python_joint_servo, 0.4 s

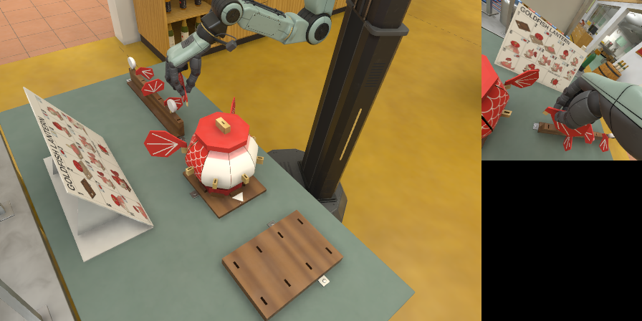R joints -23 -4 118 -9 -76 12, 518 177 978, 5 1 -100, 98 18 5, 0, tips 19 48 149, 31 65 150, 8 66 150, -14 51 67. Torso joints 787. Base. Camera 488 1043 1584, -13 -67 -73, -99 12 6
arm.servo_j([-0.408, -0.063, 2.068, -0.150, -1.329, 0.212])
arm.gripper.move(0.000)
arm.move_thumb(0.019, 0.048, 0.149)
arm.move_index(0.031, 0.065, 0.150)
arm.move_middle(0.008, 0.066, 0.150)
arm.move_ring(-0.014, 0.051, 0.067)
torso.move(0.787)
base.move(0.000, 0.000, 0.000)

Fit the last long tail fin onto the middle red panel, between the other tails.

arm.servo_j([-0.481, -0.068, 1.990, 0.030, -1.240, -0.015])
arm.move_thumb(0.020, 0.063, 0.143)
arm.move_index(0.029, 0.058, 0.147)
arm.move_middle(0.007, 0.058, 0.147)
